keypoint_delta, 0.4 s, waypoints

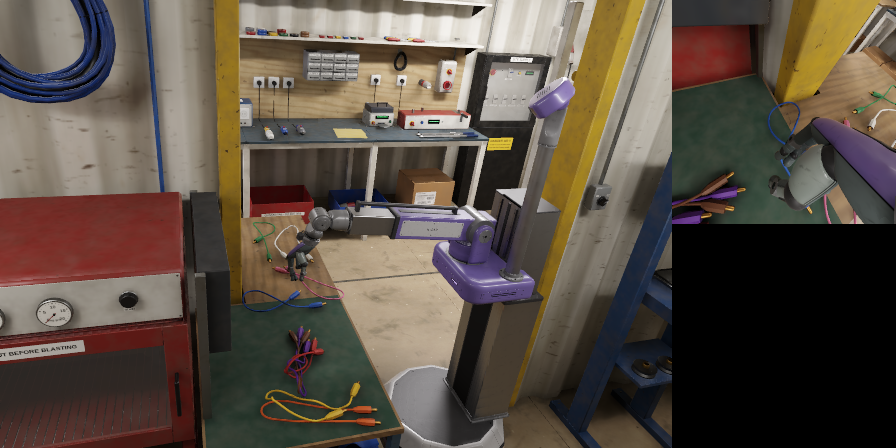R -62 980 1505, 13 88 -45, -73 39 56, 21, tips 15 30 122, 24 66 123, 6 66 123, -9 31 79, -18 33 70. Base. Camera 1157, 3 45 89, 100 -8 0

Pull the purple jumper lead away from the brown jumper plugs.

R480538345530476484521489476t500500500i500500500m500500500r500500500l500500500
